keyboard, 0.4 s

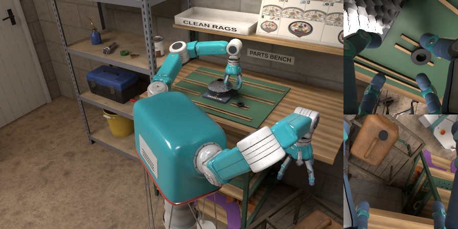R 377 822 850, 0 100 0, -44 0 90, 126, tips 0 -73 123, 72 0 123, 0 72 123, -72 0 123. L 264 846 1535, -1 100 -1, 77 1 63, 59, tips 0 36 123, 36 0 123, 0 -36 123, -36 0 123. Base. Camera 1824, -4 55 83, 100 7 0

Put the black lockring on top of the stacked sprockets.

L> d30 f47 s45 i1
